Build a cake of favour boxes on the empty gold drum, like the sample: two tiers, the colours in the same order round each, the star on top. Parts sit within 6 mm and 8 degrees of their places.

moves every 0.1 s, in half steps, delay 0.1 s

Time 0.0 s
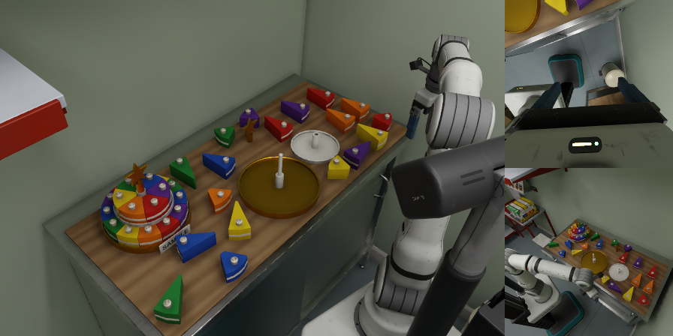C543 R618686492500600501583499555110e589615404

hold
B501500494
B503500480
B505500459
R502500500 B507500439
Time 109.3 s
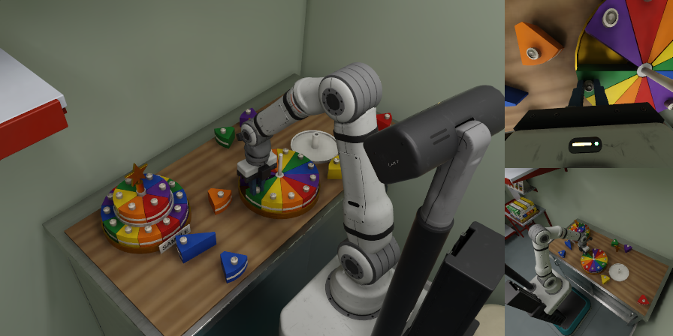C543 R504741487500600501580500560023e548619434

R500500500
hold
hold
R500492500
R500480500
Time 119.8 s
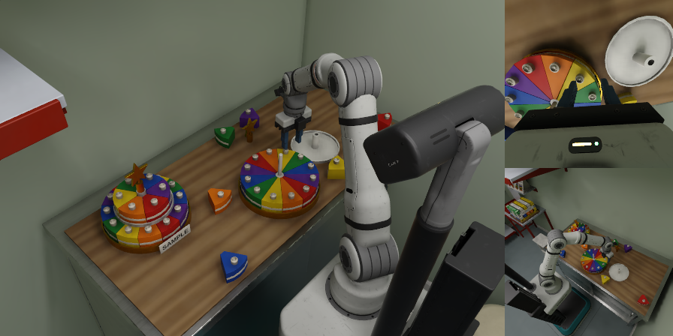C543 R535734535500600501582500557046e555627457

R578500576
R575500572502502500500
R565500561502502498500
R552502549
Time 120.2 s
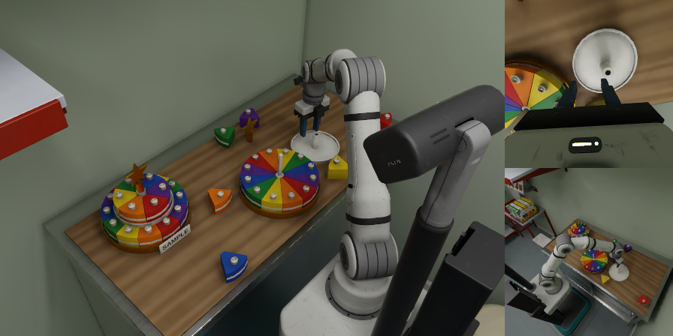C543 R550734551500600501583500556046e561633467

R531514532
R514522516
R505520505
R502510502
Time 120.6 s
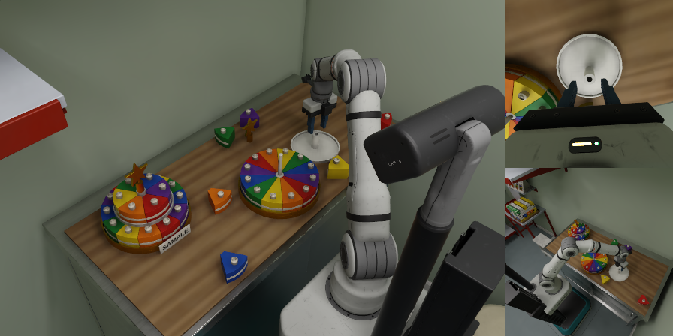C543 R556737557500600501583499555046e563637473

hold
hold
hold
R500512500
R500526500500502500500
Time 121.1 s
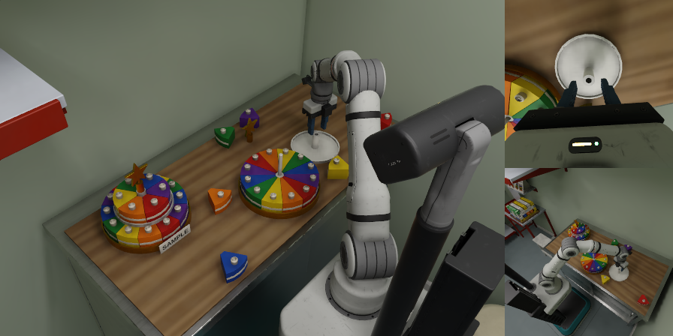C543 R556738557501600501583499555046e563637474

R500540500
R500544500
R500542500
R502536500500500500491
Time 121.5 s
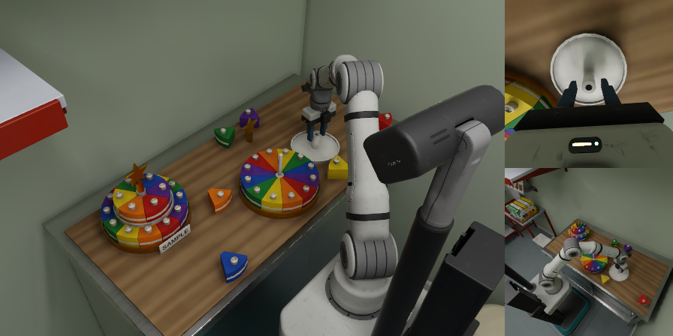C543 R556746557501600501584499555046e563640476

R500524500
R500514498
hold
hold
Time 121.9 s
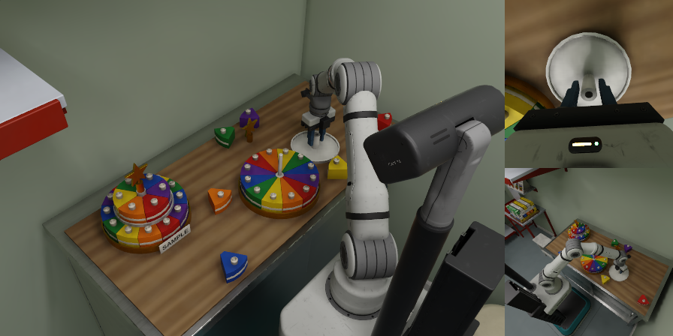C543 R556751557501600501584499555037e563642479

hold
R500500500500500500485
hold
hold
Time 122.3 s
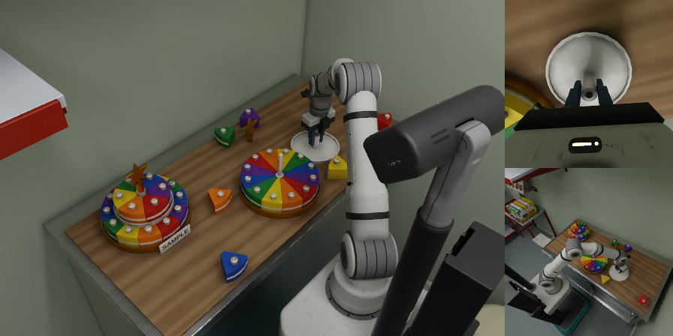C543 R556751557501600501584499555025e563642479

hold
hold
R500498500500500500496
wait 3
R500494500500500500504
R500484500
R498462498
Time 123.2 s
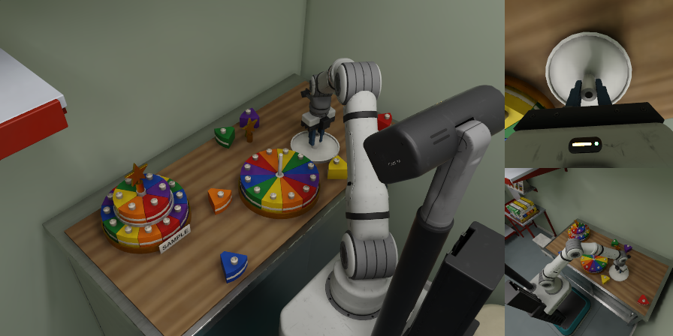C543 R556751557500600501584499555025e563642479

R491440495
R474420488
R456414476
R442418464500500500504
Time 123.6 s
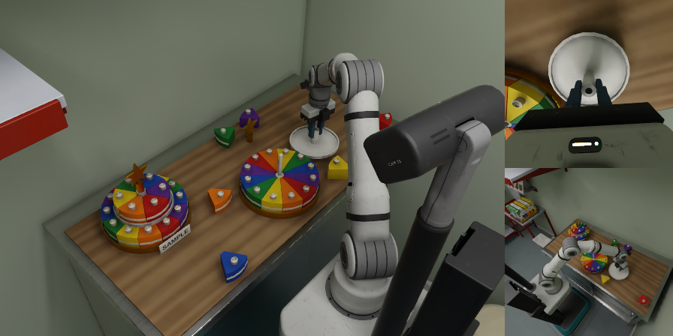C543 R554740556500600501584499555026e562637474

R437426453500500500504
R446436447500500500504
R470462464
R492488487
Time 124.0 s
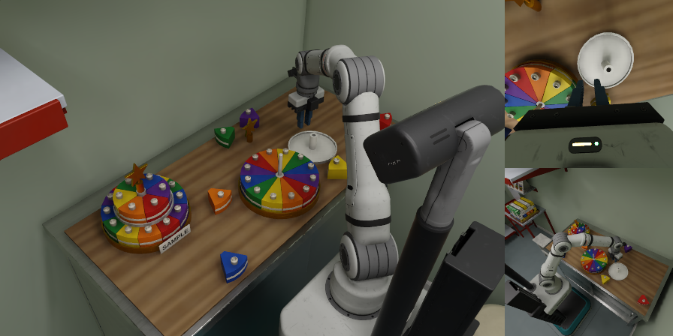C543 R542724547501600502584499555018e558629462

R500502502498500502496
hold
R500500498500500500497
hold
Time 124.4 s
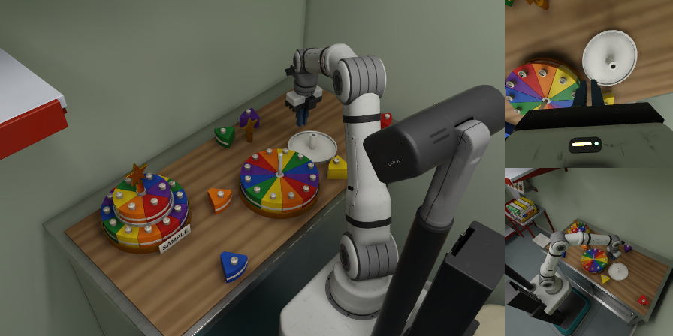C543 R541722545500600501584499555008e558628460

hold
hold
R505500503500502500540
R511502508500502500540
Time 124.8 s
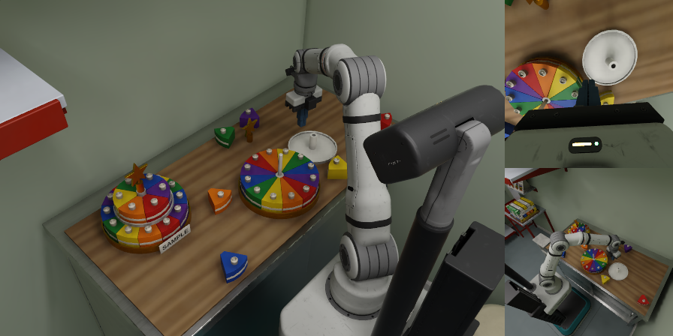C543 R541722545500600501584499555000e558628460

R527510520500506500540
R541520532500510500540
R550540541500512500535
R548558541500512500500
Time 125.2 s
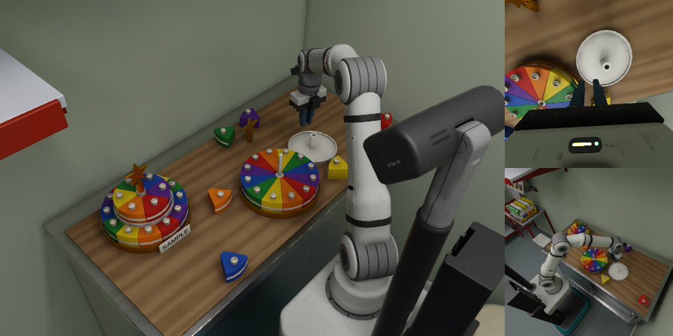C543 R546724549500600501586499551020e560630464

R537560529500510500500
R523550517
R509530507
R502514502
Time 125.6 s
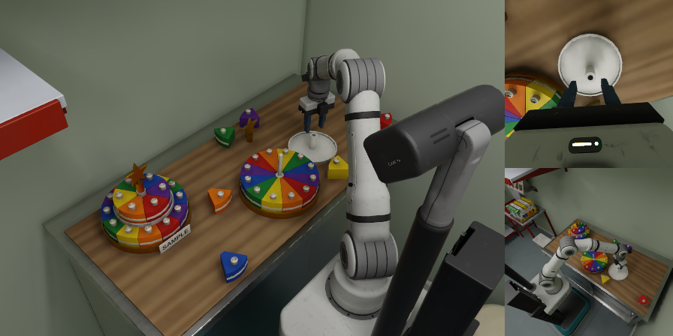C543 R554736555500600501589500545046e562636472

R500504500
hold
hold
R500512500
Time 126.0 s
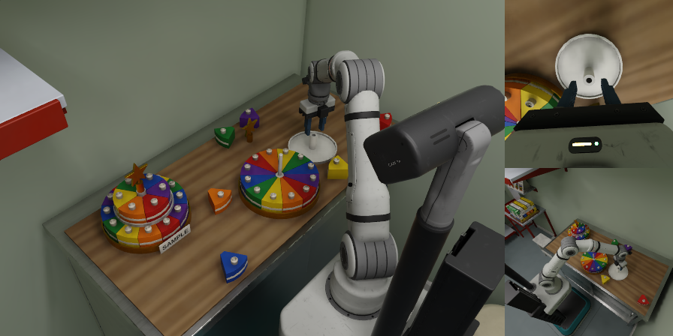C543 R554738556500600501589499545046e562637473

R500526500500502500500
R502538500
R502544500
R500542500
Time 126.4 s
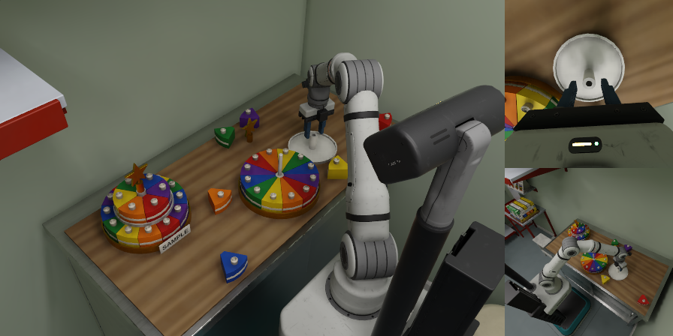C543 R554742556500600501590499544046e562638475

R500536500500500500491
R500524500
R500514500
hold
